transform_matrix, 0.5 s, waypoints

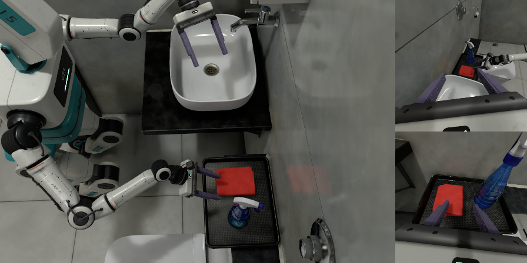R 672 -314 674, 77 -5 -63, -7 -100 0, 76. L 655 20 1047, 35 -71 -62, -90 -44 0, 100. Camera 601 -725 1912, 0 47 -88, 100 -3 -2
right matrix: 0.631 -0.066 0.773 0.672 -0.039 -0.998 -0.054 -0.314 0.775 0.004 -0.632 0.674; gripper: 0.076
left matrix: 0.269 -0.899 0.347 0.655 -0.555 -0.439 -0.707 0.020 0.787 -0.003 -0.617 1.047; gripper: 0.100

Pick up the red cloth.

right matrix: 0.654 0.003 0.756 0.741 0.001 -1.000 0.003 -0.270 0.756 -0.001 -0.654 0.651; gripper: 0.072
left matrix: 0.269 -0.898 0.347 0.655 -0.555 -0.439 -0.707 0.021 0.787 -0.003 -0.617 1.047
